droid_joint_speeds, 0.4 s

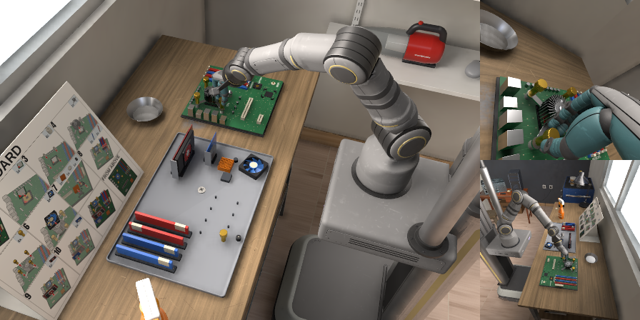R joints -33 32 -48 109 1 18 39, 528 -118 68, 1 0 -100, 71 -70 1, 15, tips 13 22 105, 17 49 106, 4 50 106. Torso joints 490. Base. Camera 207 797 926, 18 -63 -76, -95 -31 3

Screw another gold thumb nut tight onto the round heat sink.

[-0.16, 0.09, -0.05, -0.10, 0.01, 0.09, 0.14, 0.70, 0.000, -0.010, -0.002, 0.000, 0.019, -0.003, 0.000, 0.013, 0.000, 0.000, 0.000, 0.000, 0.000]
